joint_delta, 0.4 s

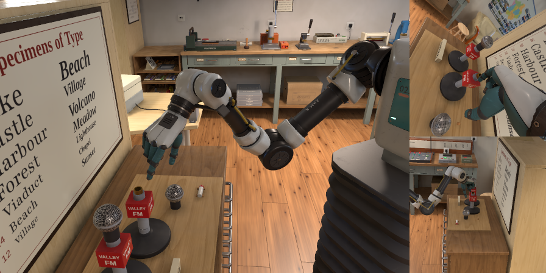R joints 37 14 107 30 -100 -29, 566 -258 189, 22 -12 -97, 79 61 10, 51, tips 16 3 125, 15 93 126, 6 44 74, -10 40 66, -21 39 59. Torso joints 433. Base. Camera 717 385 597, -35 -82 -45, -92 40 -3

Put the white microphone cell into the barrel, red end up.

R360559606441554766490t499506491i500491491m500500500r500500500l500500500 B500500500
